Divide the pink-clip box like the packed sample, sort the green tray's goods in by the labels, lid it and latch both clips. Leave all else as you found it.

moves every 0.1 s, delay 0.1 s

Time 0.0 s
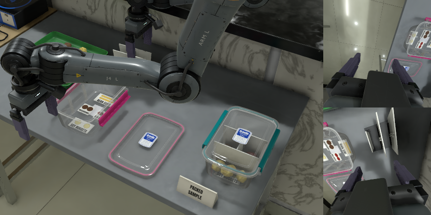C543 R482708547501600500550500586094e571644540 L421690437500600500551500586094e511645432

hold
R500497500 L500497500
R500491500e500491500 L500491500e500491500
R500483500e500482500 L500483500e500482500
R499477500e500478500 L499477500e500478500
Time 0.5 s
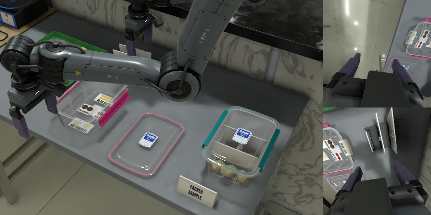C543 R482705547501600500550500586094e571643540 L421687437500600500551500586094e511644432

R500474500e500479499 L500474500e499479500
R500477500e500479500 L500476500e500479500
R500480500e500479500 L500479500e500479500
R500481500e500479500 L500482500e500480500
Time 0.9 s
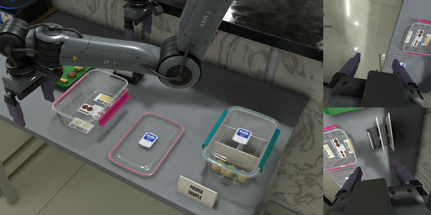C543 R482694547501600500550500586094e571633540 L421676437500600500551500586094e511634432

R500486500e499480501 L500487500e501480500
hold
hold
hold
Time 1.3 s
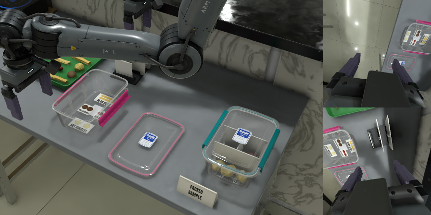C543 R482690547501600500550500586094e571625540 L421672437500600500551500586094e511626432

hold
hold
hold
B501499503
B502496508
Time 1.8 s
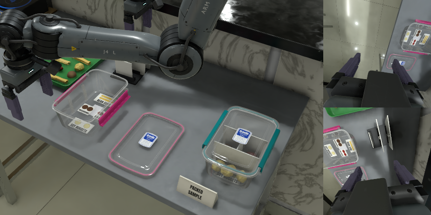C543 R482690547501600500550500586094e571626540 L421672437500600500551500586094e511627432

B503493514
B504491519
B505489525
B507486530
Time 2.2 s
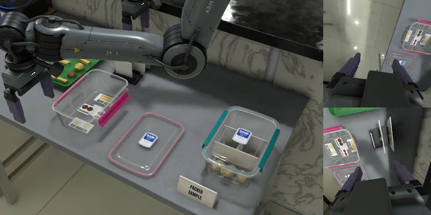C543 R480690546501600500547500588094e569626543 L423672434500600500547500588094e513627433

B508484535
B509482540
B510480545
B511478549
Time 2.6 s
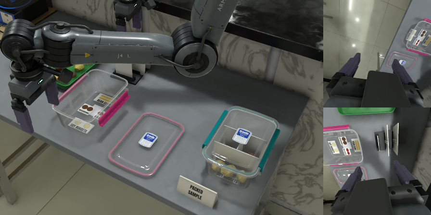C543 R473690543501600500537500593094e563626550 L429672426500600500538500593094e519627434

L500500501 B512476553
B514474558
B515472562
B515471565
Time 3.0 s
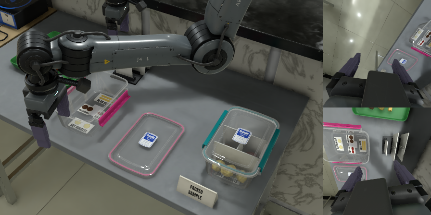C543 R465690538501600500522500598094e552626558 L440672415500600500522500597094e527627437

B516469568
B517468572
B518467575
B519466577
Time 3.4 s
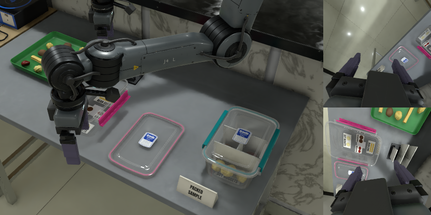C543 R455690529501600500501500600094e536626567 L457672403500600500502500600094e537627444

B519465579
B520464581
B520463582
B520463583
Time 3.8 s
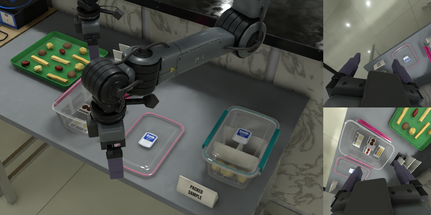C543 R446690516500600501477500597094e515626572 L478672394500600500477500597094e547627453

B520462584
B521462585
B521462585
B521463585
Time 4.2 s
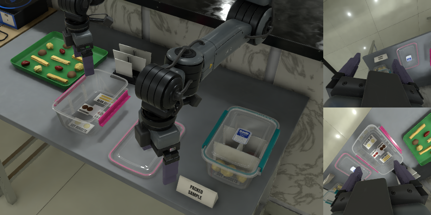C543 R441690500500600501453500588094e493626573 L503672391500600500453500588094e554627466

B521463584
B520463583
B519464581
B519465579
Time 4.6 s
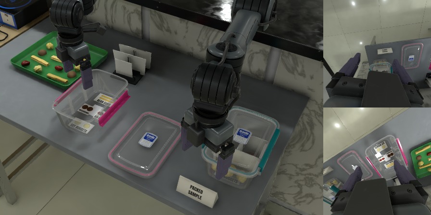C543 R439690484500600501432500573094e471626567 L527672394500600500432500573094e558627479

B519465577
B519466576
B518468573
B516469570
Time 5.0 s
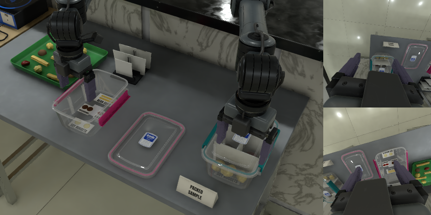C543 R442690469500600501416499554094e453626557 L549672403500600500416500555094e558627492

B515470566
B515472563
B514474559
B513475555
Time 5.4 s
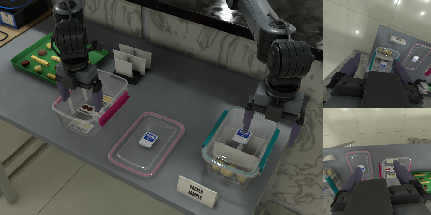C543 R447690457500600501407499536094e439626546 L565672414500600500407500537094e556627504

B512477551
B510479546
B509481541
B508483537
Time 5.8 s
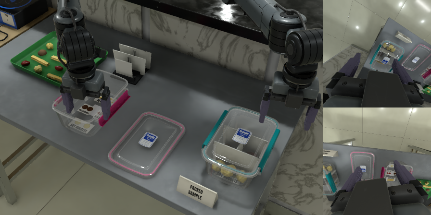C543 R453690448500600501402500521094e431626535 L576672425500600500402500521094e552627512

B507486532
B506488526
R501500500 B505490521
B503493516
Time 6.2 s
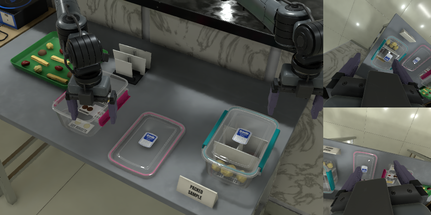C543 R457690443500600501401500511094e427626527 L582672432500600500401500511094e550627517

B502496510
B501498505
hold
hold
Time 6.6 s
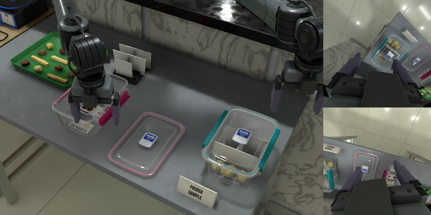C543 R459690441500600501400500507094e425626525 L584672435500600500400500508094e549627518

hold
hold
R500500508500498500495
R501501519500495500483
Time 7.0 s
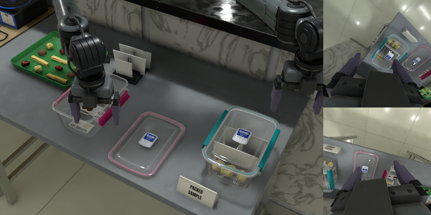C543 R459690441500600501400500507094e425626525 L584672435500600500400500508094e549627518

R502504536500490500500
R503505549501486499471
R503506557501484499500
R503506558501483499477
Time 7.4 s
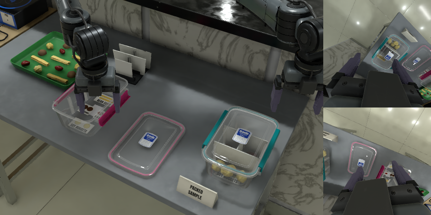C543 R459691456500600501400500493077e422629537 L584672435500600500400500508094e549627518

R503507559501483499500
R504509559501483499492
R503510559501483499500
R503511558501483499493
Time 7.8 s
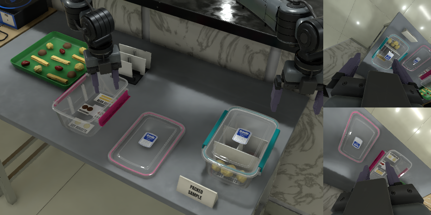C543 R461694482501600502405502468046e414630558 L584672435500600500400500508094e549627518

R503512558500483499500
R503513558500483499495
R503514558501484499500
R504516558501484499497
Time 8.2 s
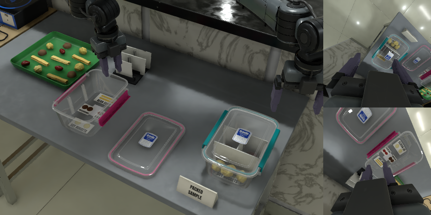C543 R462699508502600502417503444034e399626569 L584672435500600500400500508094e549627518

R504517557501484499500
R503518557501484499500
R504519557501484498500
R504520556501484498500
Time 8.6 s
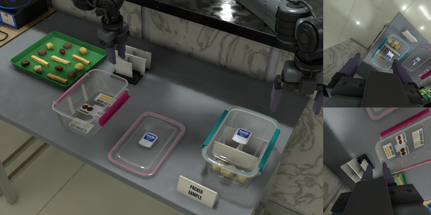C543 R463706533502600504433504425031e384622565 L584672435500600500400500508094e549627518

R503520554501484499500
R503518550501485499500e502503481
R502514538501489499500e504503487
R501509523501494499500
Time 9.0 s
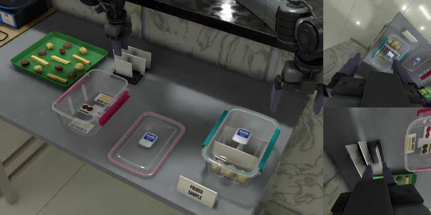C543 R464715556503600505453506412031e380622555 L584672435500600500400500508094e549627518

R500504511501497500500
hold
hold
hold
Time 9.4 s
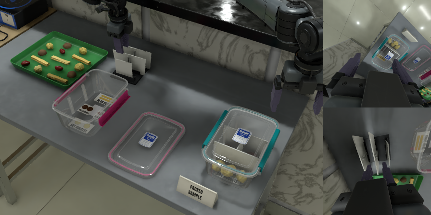C543 R464717563503600506459507409031e381623553 L584672435500600500400500508094e549627518

hold
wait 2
R503506501
R505512501500501500500
R506518501
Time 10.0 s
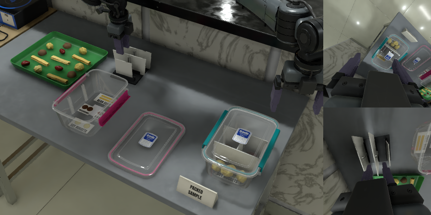C543 R465719563503600506458507409031e382623554 L584672435500600500400500508094e549627518

R504522500
R502523500
R501522500500500499469
R500519500
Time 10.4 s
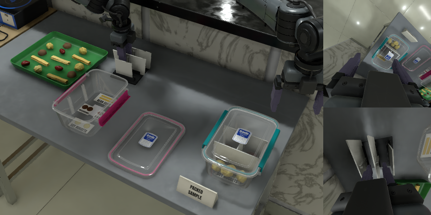C543 R466729563503600506458507410031e388625554 L584672435500600500400500508094e549627518

R500515500
R500508500
hold
hold
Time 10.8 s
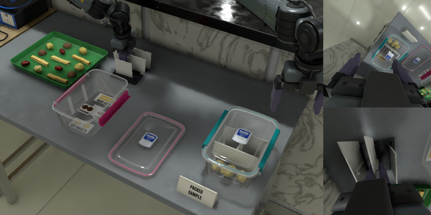C543 R466734563503600506458507410014e391626555 L584672435500600500400500508094e549627518

R500500501
hold
hold
R500500501500500500510
hold
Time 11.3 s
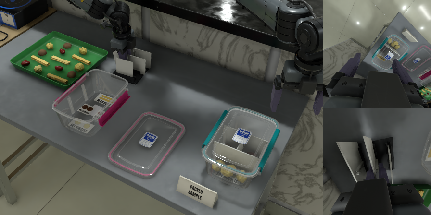C543 R466734563503600506457507410013e391626554 L584672435500600500400500508094e549627518

hold
hold
hold
hold
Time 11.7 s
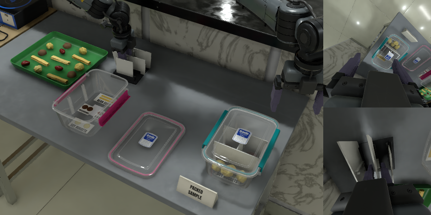C543 R466734563503600506457507410023e391626555 L584672435500600500400500508094e549627518

R498500501
R495500504
R495500505500499501477
hold
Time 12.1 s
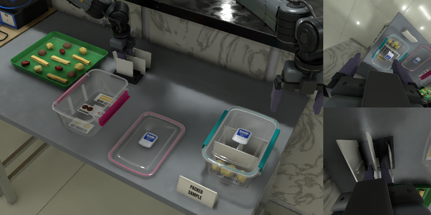C543 R465734564503600506457507410023e390626555 L584672435500600500400500508094e549627518

R500500500500500500500
hold
hold
hold
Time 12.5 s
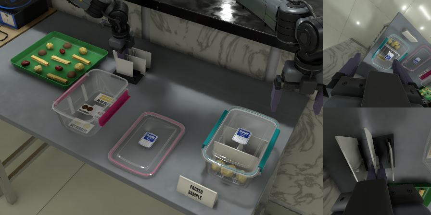C543 R465734564503600506458507410007e390626555 L584672435500600500400500508094e549627518

hold
hold
R496500495
R492499491
R489496487
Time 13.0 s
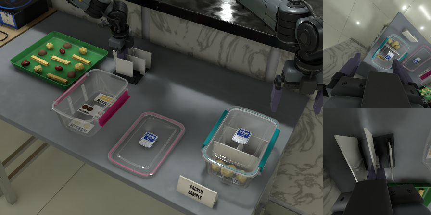C543 R464734564503600507458507409006e389626555 L584672435500600500400500508094e549627518

R490489487
R494475491500500500500
R497463495e479491498
R499454498501499500500e478490500
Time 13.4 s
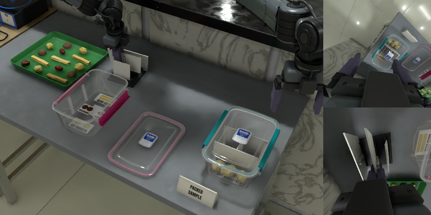C543 R461726559503600507458507410006e383623554 L584672435500600500400500508094e549627518

R499453496501495499500
R496465486501481499500
R493481475500467499500
R492493469499459499500
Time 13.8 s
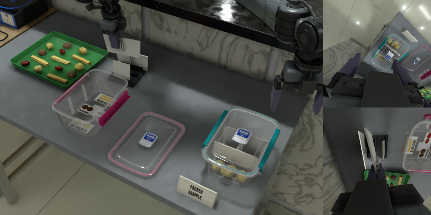C543 R459709555503600508477509403006e375619554 L584672435500600500400500508094e549627518

R491499469499457499500
R492501469499457499500
R492501468500457498500
R492501468500457498500e507500467
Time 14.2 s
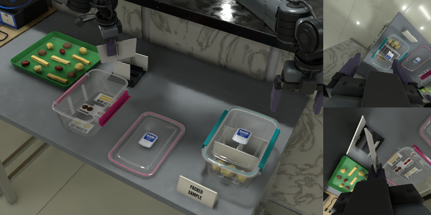C543 R456708541500600507541507409006e376620547 L584672435500600500400500508094e549627518

R492501469500457498500
R492501468500457498500
R491502469501457499500
R492502469501457499500
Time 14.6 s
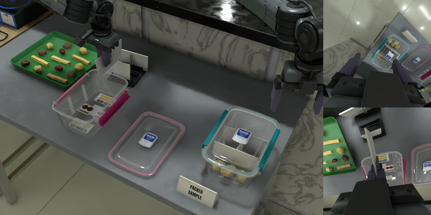C543 R452709526498600507589505454006e378619532 L584672435500600500400500508094e549627518

R492502469501457498500
R491502469502457498500
R491502469502457498500
R492503468502457499500
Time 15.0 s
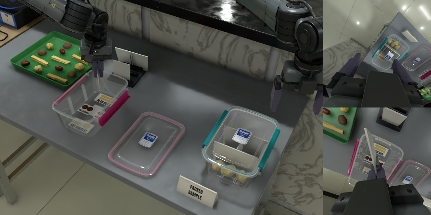C543 R448709512495600507598503518006e380614516 L584672435500600500400500508094e549627518

R492503468502457499500
R493502469503458499500
R492502472502461500500
R494501479501471500500
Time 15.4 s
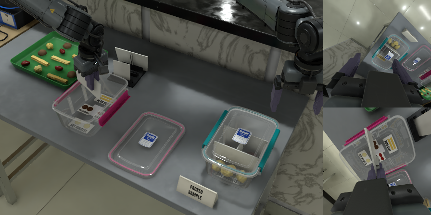C543 R445711499492599506567501574006e383607502 L584672435500600500400500508094e549627518

R496501487501482500500
R498501494501491500500
hold
hold
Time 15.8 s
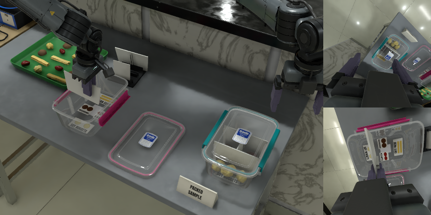C543 R443711494490599506548499588006e386604497 L584672435500600500400500508094e549627518

hold
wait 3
R500506498501500504500
R499513497503500507500
R501518497504500507500
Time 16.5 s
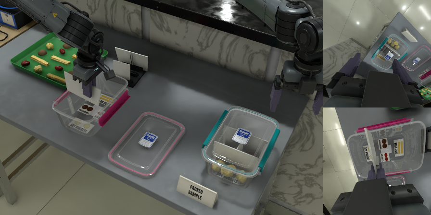C543 R443713493487599507548500588006e388605497 L583672435500600500400500508094e549627518

R500520499504500507500
R500518500502500505500
R501515500
R499511500
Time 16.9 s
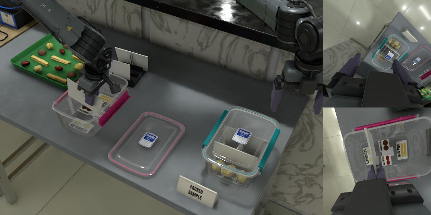C543 R444721493479597511548500588006e399609496 L584672435500600500400500508094e549627518

R498508501
R498507501
R499506501500500499500
R500505500498500496500
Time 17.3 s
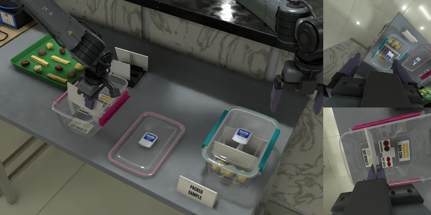C543 R443725493479597511548500588006e401610497 L584672435500600500400500508094e549627518

R499505500497500494500
R499505500496500493500
R500505500496500492500
R501505500496500492500
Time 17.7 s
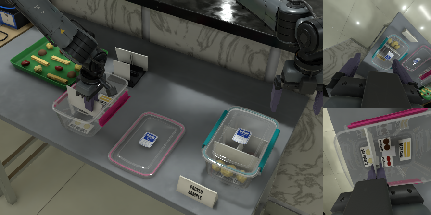C543 R443727493487599507548500588006e396610499 L584672435500600500400500508094e549627518

R501506500495500492500
R501509500496500493500
R500511500497500495500
R500512499
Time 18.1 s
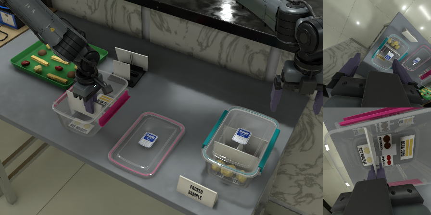C543 R443731493498600501548500588006e389609501 L584672435500600500400500508094e549627518

R500510499
R501508500500500499500
R500506500
R500503500
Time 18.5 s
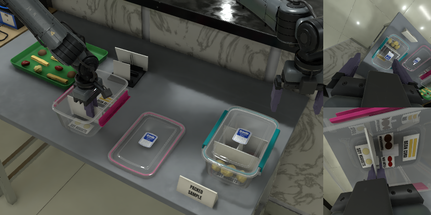C543 R443735493500600500548500588006e390610502 L584672435500600500400500508094e549627518

hold
hold
R500501500500500500514
hold
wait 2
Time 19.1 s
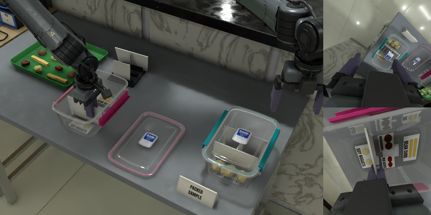C543 R443735493500600500548500588012e391611502 L584672435500600500400500508094e549627518

hold
hold
R500498500
R500492500
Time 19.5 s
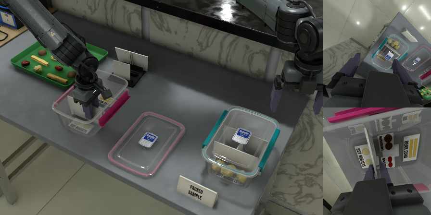C543 R443735493500600500548500588020e391611502 L584672435500600500400500508094e549627518

R500482500
R500469500
R501459502
R506461513
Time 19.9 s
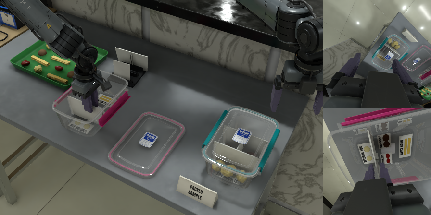C543 R443725493500600500548500588020e386607501 L584672435500600500400500508094e549627518

R513470528501499500505
R520484543502499500500
R524495552502499499507
R526501556502498499500
